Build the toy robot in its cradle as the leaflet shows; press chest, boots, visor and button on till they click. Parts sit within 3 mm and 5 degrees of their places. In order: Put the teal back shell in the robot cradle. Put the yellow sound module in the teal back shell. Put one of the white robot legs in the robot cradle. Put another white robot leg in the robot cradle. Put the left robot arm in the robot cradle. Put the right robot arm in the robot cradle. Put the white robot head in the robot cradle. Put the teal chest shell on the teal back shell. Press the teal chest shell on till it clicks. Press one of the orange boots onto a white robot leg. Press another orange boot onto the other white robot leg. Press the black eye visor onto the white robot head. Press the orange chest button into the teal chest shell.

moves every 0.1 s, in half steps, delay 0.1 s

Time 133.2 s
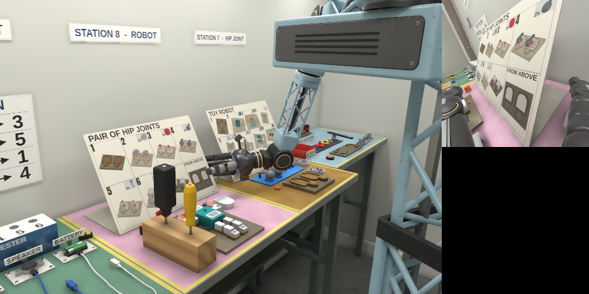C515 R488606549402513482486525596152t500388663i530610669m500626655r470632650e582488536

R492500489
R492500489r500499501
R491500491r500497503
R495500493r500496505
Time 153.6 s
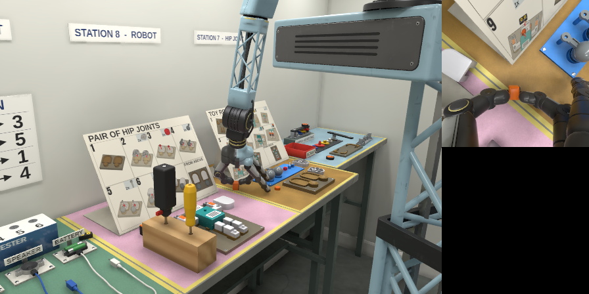C515 R517623561502594534600500495015t500478657i530610668m500517659r470609669e537446525

R500490500i500492505r500494503
R500480500i500492505
R499468492i500493504r500496502
R499460480500502500500r500494503
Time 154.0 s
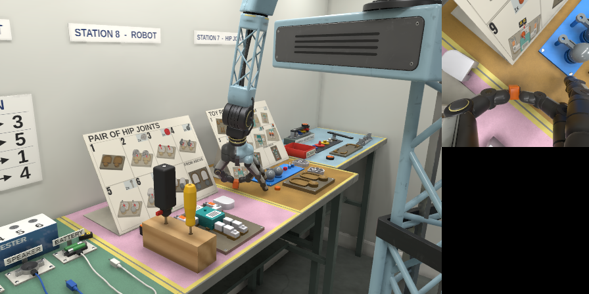C515 R517619560502594534600500495015t500478657i530601674m500517660r470603673e537442524

R500456458500506500500
R497456439500512500500
R496460419500516500500i500498500r500496501
R496464404500520498500
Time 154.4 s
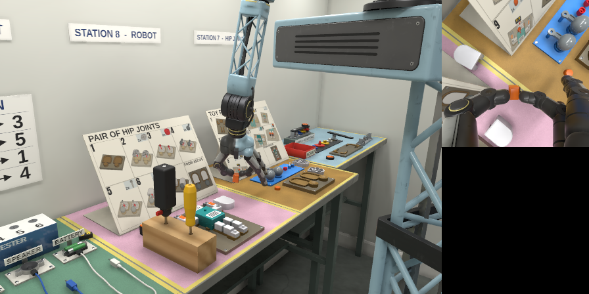C515 R516610548504594534599500488015t500478657i530598675m500517660r470597675e537432522

R497472396500522498500i500498501r500497501
R495478394500524500500i500498501
R495484394500524500500
R497488394498524498500
